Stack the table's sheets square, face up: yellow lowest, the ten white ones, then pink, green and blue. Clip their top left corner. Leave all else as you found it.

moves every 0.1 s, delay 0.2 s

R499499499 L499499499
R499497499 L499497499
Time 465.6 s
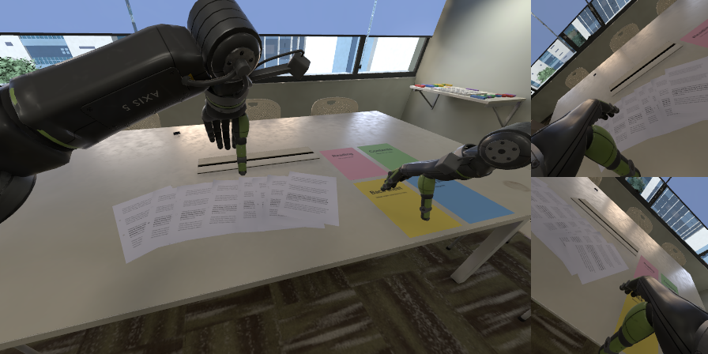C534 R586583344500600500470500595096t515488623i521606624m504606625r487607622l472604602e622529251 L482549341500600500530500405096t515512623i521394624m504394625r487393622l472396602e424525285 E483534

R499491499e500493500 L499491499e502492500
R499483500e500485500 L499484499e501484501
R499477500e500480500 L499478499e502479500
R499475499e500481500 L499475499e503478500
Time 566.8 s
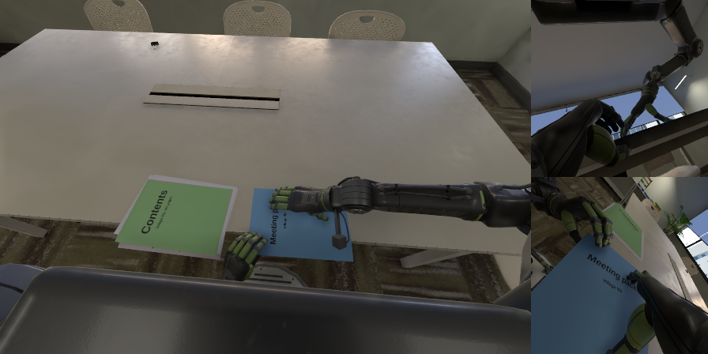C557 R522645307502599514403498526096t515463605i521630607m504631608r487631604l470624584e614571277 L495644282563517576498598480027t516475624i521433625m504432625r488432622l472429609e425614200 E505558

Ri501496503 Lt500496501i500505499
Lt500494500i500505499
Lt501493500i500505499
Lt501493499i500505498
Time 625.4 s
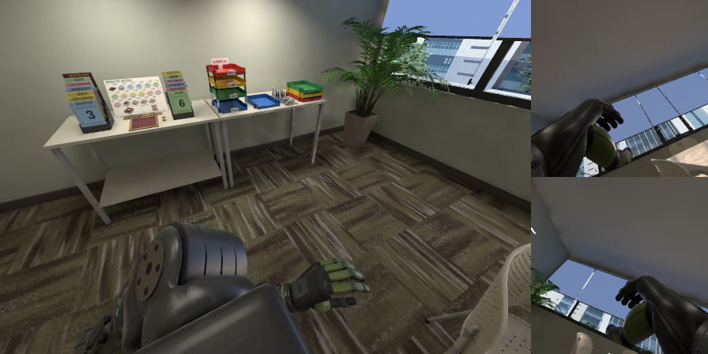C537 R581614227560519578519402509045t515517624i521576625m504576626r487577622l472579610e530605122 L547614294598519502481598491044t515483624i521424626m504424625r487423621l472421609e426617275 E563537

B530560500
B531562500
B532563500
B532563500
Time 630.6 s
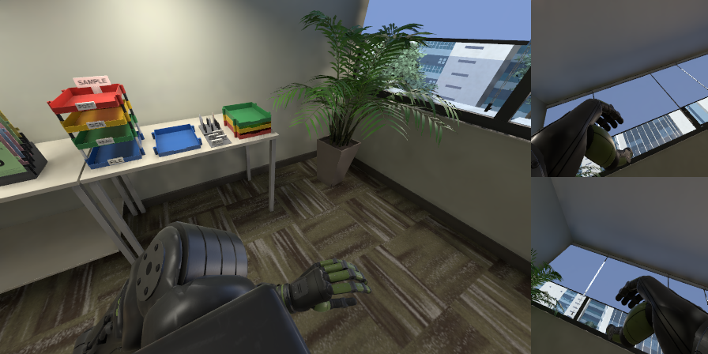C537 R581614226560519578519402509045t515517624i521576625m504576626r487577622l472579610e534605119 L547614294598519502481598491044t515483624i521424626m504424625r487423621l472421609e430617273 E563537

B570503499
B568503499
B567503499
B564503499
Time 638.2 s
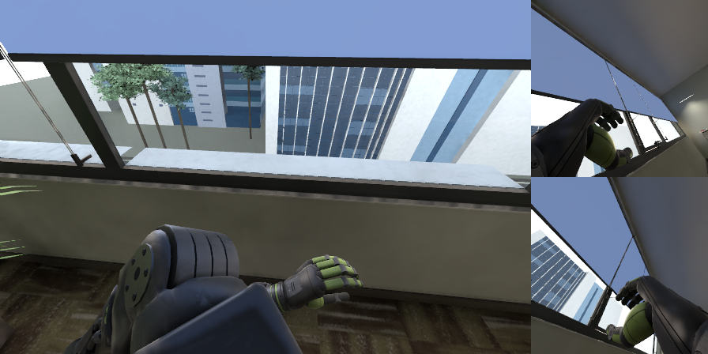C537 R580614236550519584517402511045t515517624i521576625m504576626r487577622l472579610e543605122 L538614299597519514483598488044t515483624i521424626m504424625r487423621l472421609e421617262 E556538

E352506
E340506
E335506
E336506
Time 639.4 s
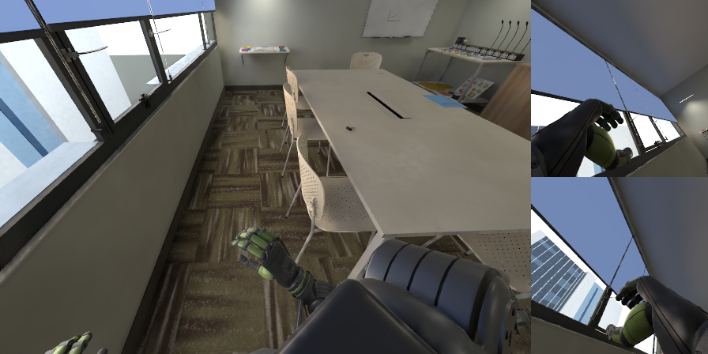C541 R478612308410519539486402516045t515517624i521576625m504576626r487577622l472579610e595604286 L421613259474519595514598484044t515483624i521424626m504424625r487423621l472421609e472615148 E459541

hold
hold
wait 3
B506500496
B514501491
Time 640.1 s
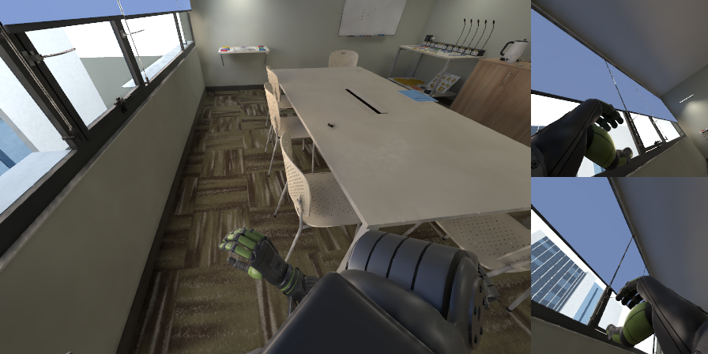C541 R475612308409519536486402515045t515517624i521576625m504576626r487577622l472579610e593604289 L420613257471519594514598485044t515483624i521424626m504424625r487423621l472421609e474615147 E457541

B523502485
B531502479
B539502474
B546502469
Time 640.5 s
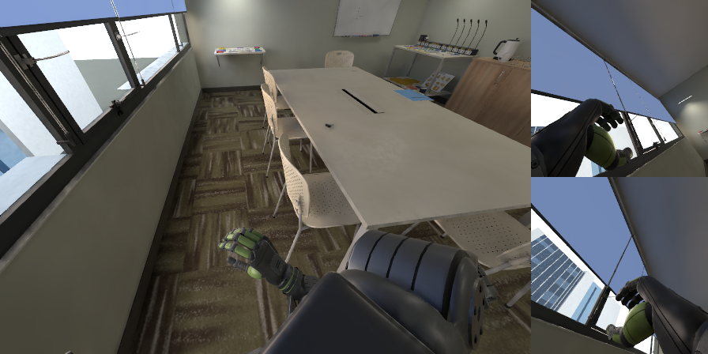C541 R475612308409519536486402515045t515517624i521576625m504576626r487577622l472579610e591604290 L419612257471519594514598485044t515483624i521424626m504424625r487423621l472421609e471616150 E457541

B552502466
B557502462
B561502459
B565502456
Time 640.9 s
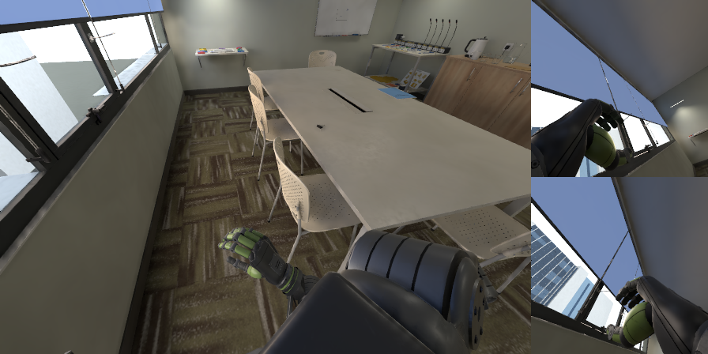C541 R475612308409519536486402515045t515517624i521576625m504576626r487577622l472579610e592604290 L419613257471519594514598485044t515483624i521424626m504424625r487423621l472421609e470615150 E457541

B568502455
B568502455
B568502454
B567502455
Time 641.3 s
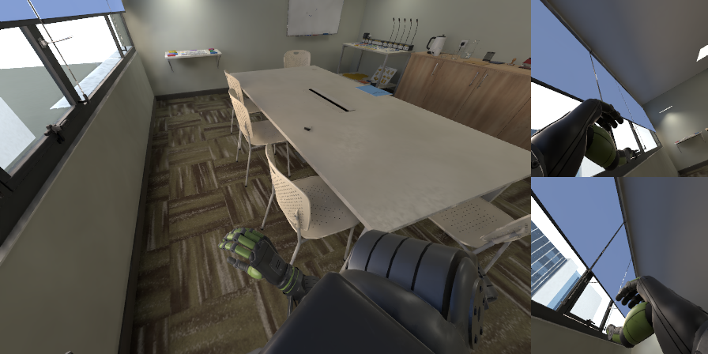C541 R475612308409519536486402515045t515517624i521576625m504576626r487577622l472579610e592604290 L419613257471519594514598485044t515483624i521424626m504424625r487423621l472421609e470615150 E457541

B565502456
B562502458
B558502462
B552502466
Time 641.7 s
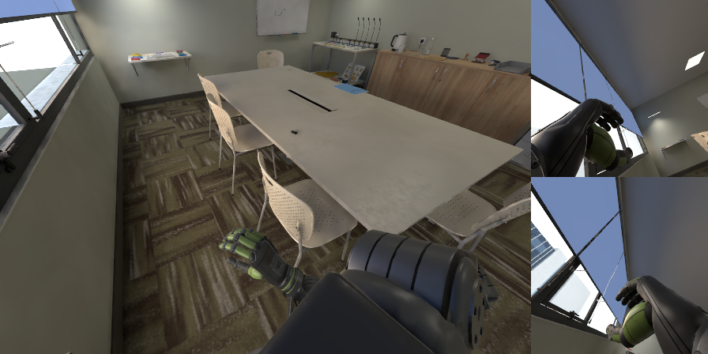C541 R476612308409519536486402515045t515517624i521576625m504576626r487577622l472579610e593603290 L420613257471519594514598485044t515483624i521424626m504424625r487423621l472421609e471615150 E457541

B546502469
B538502474
B531501479
B523501484
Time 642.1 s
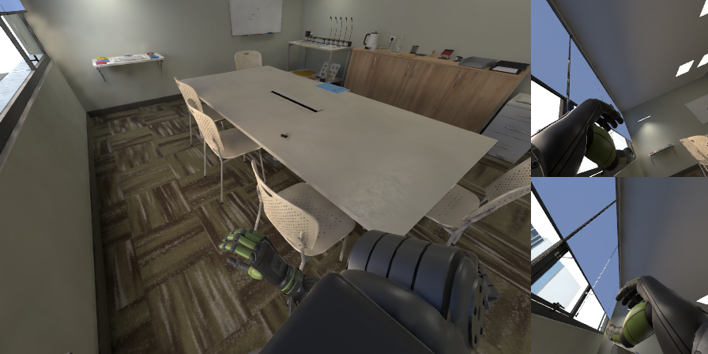C541 R476612307409519536486402515045t515517624i521576625m504576626r487577622l472579610e594603289 L420613256471519594514598485044t515483624i521424626m504424625r487423621l472421609e473615148 E457541

B515501490
hold
B504500499
B507500499
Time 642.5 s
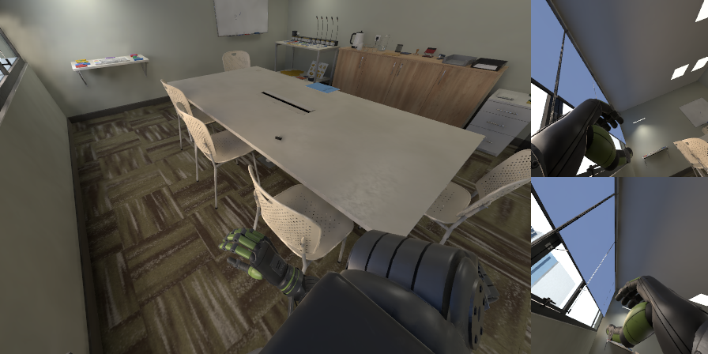C541 R476612307409519536486402516045t515517624i521576625m504576626r487577622l472579610e594603288 L420613256471519594514598484044t515483624i521424626m504424625r487423621l472421609e475615146 E457541

B514501497
B521501496
B528501495
B533501494
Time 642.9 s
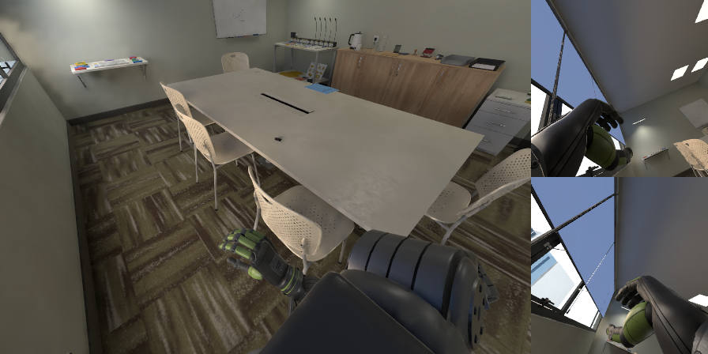C541 R475612308409519536486402515045t515517624i521576625m504576626r487577622l472579610e591604291 L419612257471519594514598485044t515483624i521424626m504424625r487423621l472421609e472616149 E457541

B538501493
B543501492
B548501490
B552501489
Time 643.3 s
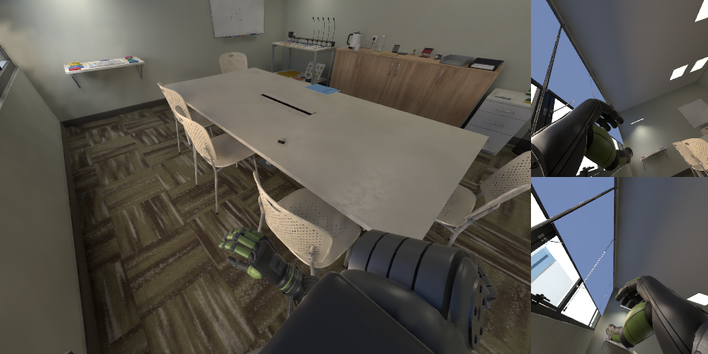C541 R475612308409519537486402515045t515517624i521576625m504576626r487577622l472579610e591604291 L419613257471519594514598485044t515483624i521424626m504424625r487423621l472421609e472615149 E457541

B557501489
B560501489
B563501488
B566501487
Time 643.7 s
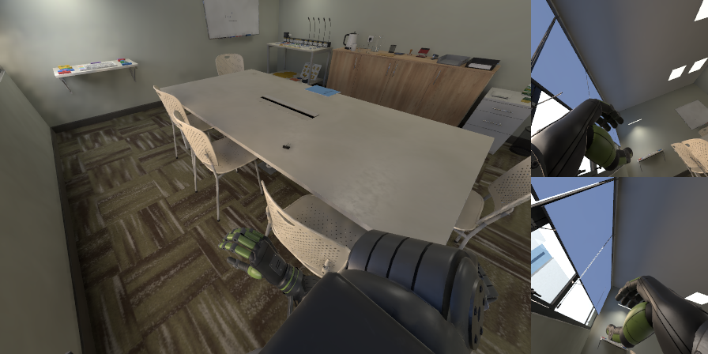C541 R475612308409519536486402515045t515517624i521576625m504576626r487577622l472579610e591604291 L419613257471519594514598485044t515483624i521424626m504424625r487423621l472421609e471615150 E457541

B569502487
B569502487
B571501486
B571501486
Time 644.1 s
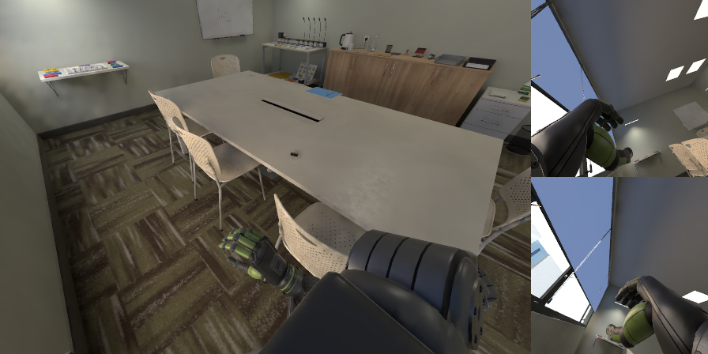C541 R475612308409519536486402515045t515517624i521576625m504576626r487577622l472579610e591604291 L419613257471519594514598485044t515483624i521424626m504424625r487423621l472421609e471615150 E457541

B572501486
B572501486
B571502486
B568502487
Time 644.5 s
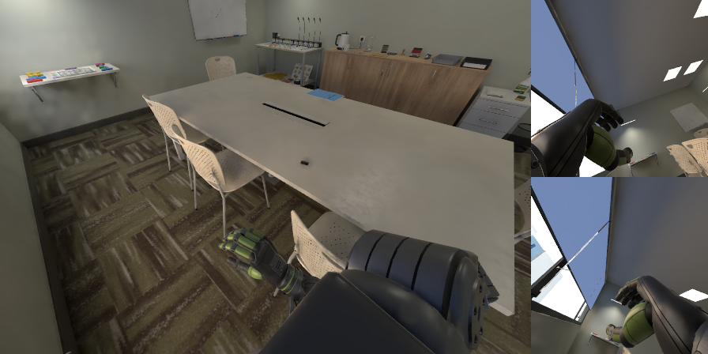C541 R475612308409519536486402515045t515517624i521576625m504576626r487577622l472579610e591604291 L419613257471519594514598485044t515483624i521424626m504424625r487423621l472421609e471615150 E457541

B567501487
B564501488
B561501488
B558501489
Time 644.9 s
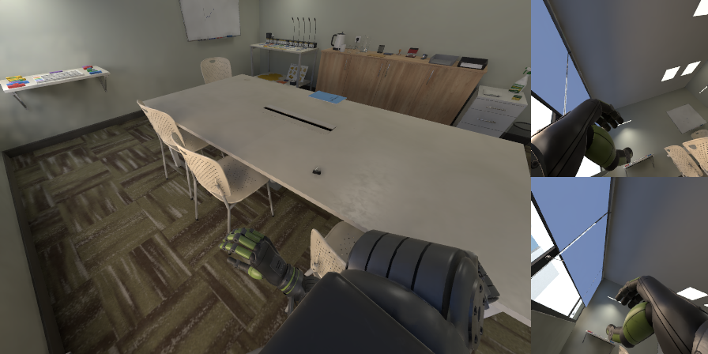C541 R476612308409519536486402515045t515517624i521576625m504576626r487577622l472579610e592603291 L420613257471519594514598485044t515483624i521424626m504424625r487423621l472421609e472615149 E457541

B553501490
B549502490
B544501491
B539501493
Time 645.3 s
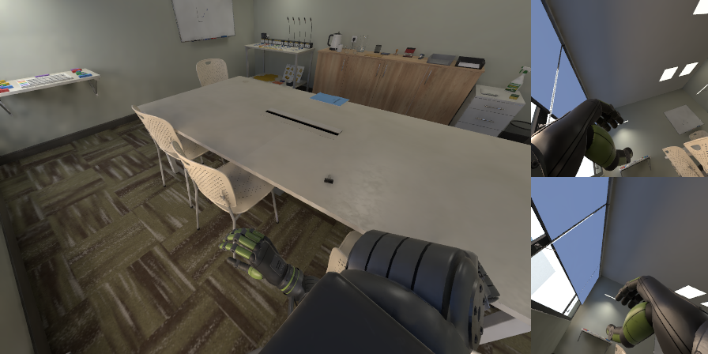C541 R476612307409519536486402515045t515517624i521576625m504576626r487577622l472579610e592603290 L420613256471519594514598485044t515483624i521424626m504424625r487423621l472421609e473615148 E457541

B533501494
B528501494
B522500495
B516500497
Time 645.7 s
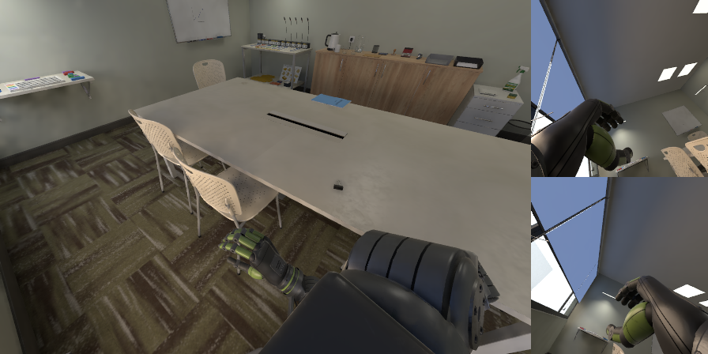C541 R476612307409519536486402515045t515517624i521576625m504576626r487577622l472579610e593603289 L420613256471519594514598485044t515483624i521424626m504424625r487423621l472421609e474615147 E457541

B510501498
hold
hold
hold
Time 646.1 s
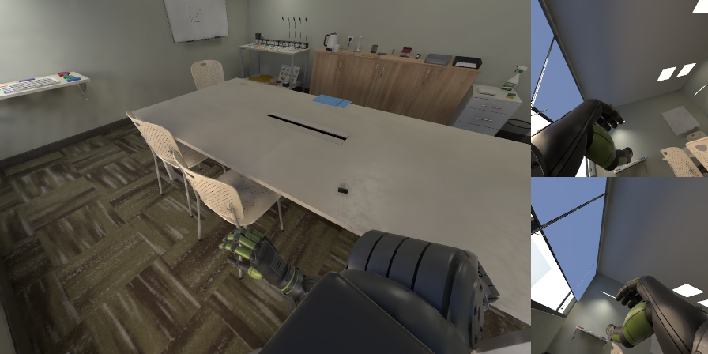C541 R476612307409519536486402515045t515517624i521576625m504576626r487577622l472579610e594603288 L420613256471519594514598485044t515483624i521424626m504424625r487423621l472421609e475615146 E457541

hold
hold
hold
hold
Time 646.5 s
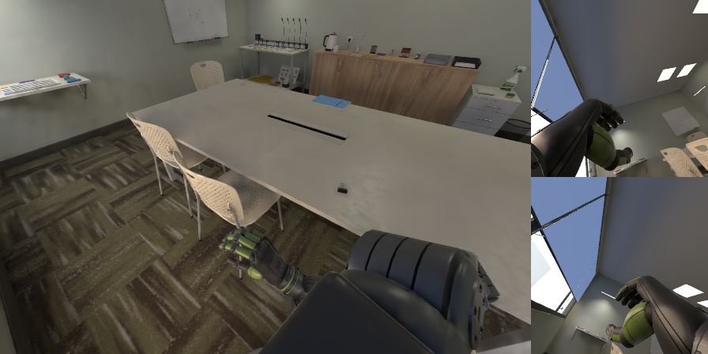C541 R475612308409519536486402515045t515517624i521576625m504576626r487577622l472579610e593604289 L420613257471519594514598485044t515483624i521424626m504424625r487423621l472421609e474615147 E457541

hold
hold
Rt500499500i500501500m500499499
Rt500493501i499509501m500490495r500494498l501498500
Rt500483501i497519501m501477480r501480487l503484497
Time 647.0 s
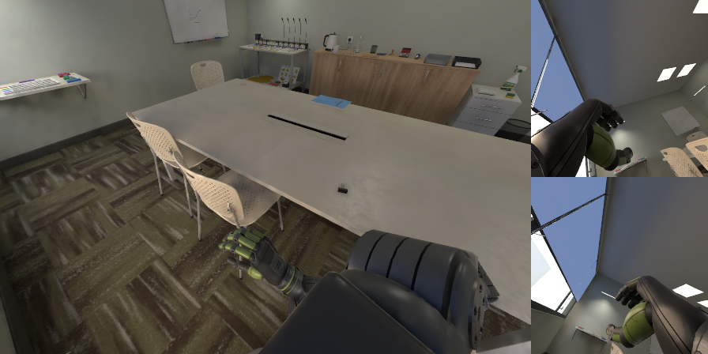C541 R475612308409519536486402515045t515517624i521577625m504576625r487577622l472579610e593604289 L420613257471519594514598485044t515483624i521424626m504424625r487423621l472421609e474615147 E457541

Rt500477500i495521499m502471462r502465465l506465482
Rt500479498i495519497m502481459r502473456l506464460
Rm501492473r502488462l504481457
Rm500499490r501498480l501496474
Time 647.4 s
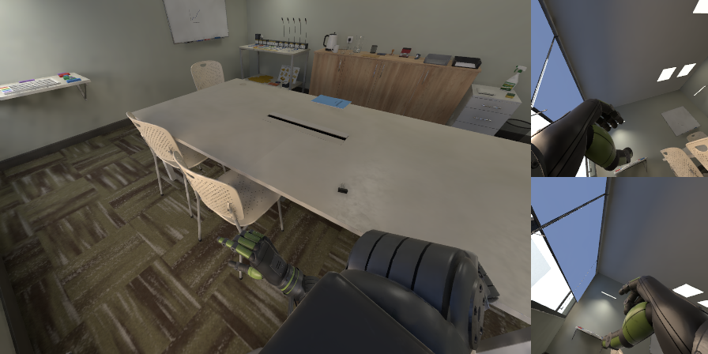C541 R475612308409519536486402515065t515493625i516601625m506545587r489542587l478542588e593604289 L420613257471519594514598485044t515483624i521424626m504424625r487423621l472421609e474615147 E457541

Ri500501500m500499496l500500492
Rt500499500m500500498l500500498
Rr500500499l500500498
R498503502500498496500t500512501i500489501l500501497
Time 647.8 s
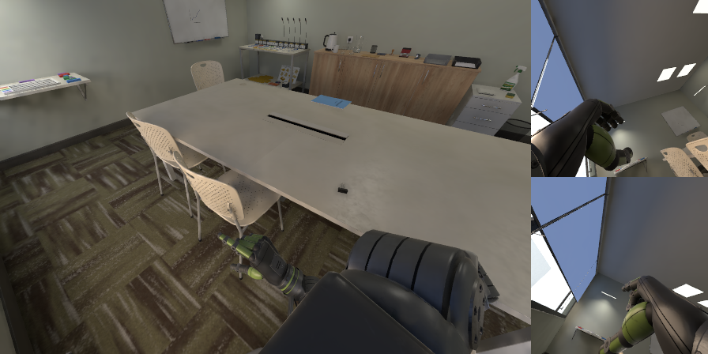C541 R475612308409519536486402515071t515488623i515605624m506543575r490540567l479538562e593604289 L420613257471519594514598485044t515483624i521424626m504424625r487423621l472421609e474615147 E457541

R498509504500495490500t500513501i500488501
R500513507501493486500t500513501i500486501
R503516510502493484500i500494500
R507517514502494483500i500495500
